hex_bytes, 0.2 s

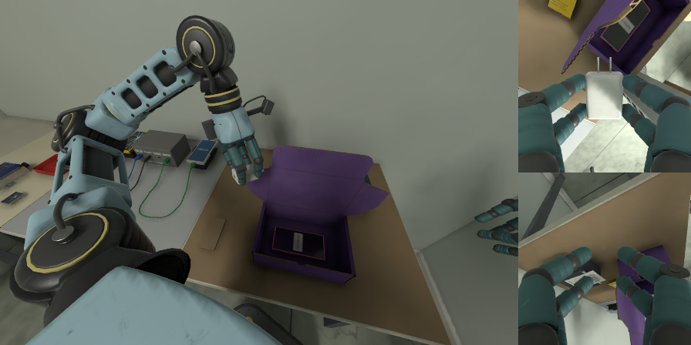R 459 323 151, -36 90 24, -62 -4 -78, 26, tips 19 -21 131, 19 21 131, -19 21 131, -19 -21 131. L -31 266 267, 20 96 -18, 44 -25 -86, 34, tips 19 25 131, 19 -26 131, -19 -26 131, -19 25 131. Base. Camera 511, 0 72 70, 100 0 0

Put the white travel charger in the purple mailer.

8047FE800800800800C4180080080080080080080080080080080080086F95C9D385F7D3A67D2A800800800800800800800800800800800800800800800
